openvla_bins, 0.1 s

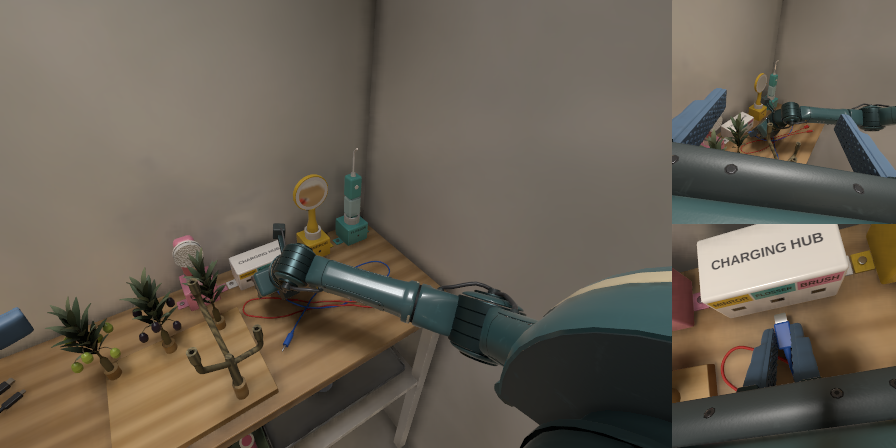R -140 131 742, -35 29 89, 84 -32 43, 15. L -279 52 252, 53 -45 72, 84 36 -40, 110. Base. Head -32 37. Camera 585, 0 -80 -60

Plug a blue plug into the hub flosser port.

127 127 130 128 128 128 0 128 128 128 128 128 128 255 128 128 128 128 128
